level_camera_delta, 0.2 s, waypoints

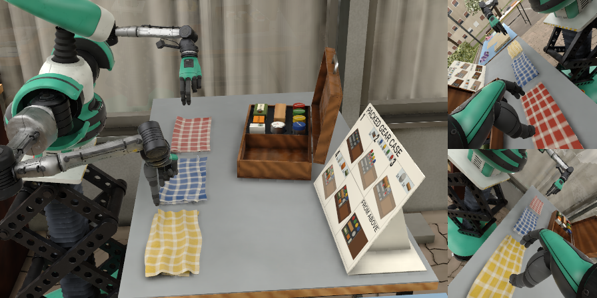R -187 719 1170, 1 100 0, -5 0 100, 69, tips 15 5 125, 24 89 125, 6 89 125, -10 40 66, -21 39 59. L -154 730 1819, -1 100 0, -4 0 100, 69, tips 15 -5 125, 24 -89 126, 6 -89 125, -10 -40 66, -22 -39 60. Base. Camera 1702, -1 46 89, 100 3 0

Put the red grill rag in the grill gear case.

R499500500500500500501t500500500i500500500m500499500r500500500l500500499 L499503501500500500501t500500500i500500500m500500500r500500500l500500500 B500500500
